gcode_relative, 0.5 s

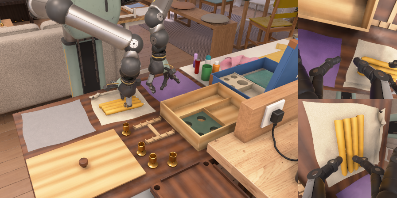R 527 -69 858, -41 7 -91, -90 14 42, 22, tips 0 -20 144, 23 101 130, 0 19 147, -23 100 132. L 565 83 890, 0 -1 -100, 7 -100 1, 28, tips 0 23 145, 23 -102 129, 0 -22 147, -23 -103 129. Base. Camera 1394 -515 1505, -70 46 -55, 55 83 0

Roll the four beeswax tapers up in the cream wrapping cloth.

T1 G91 G1 X3.0 Y-0.2 Z-16.0 A0.0 B0.0 C0.0 S22.4
T2 G91 G1 X-0.1 Y0.3 Z-0.2 A0.0 B0.0 C0.0 S27.8
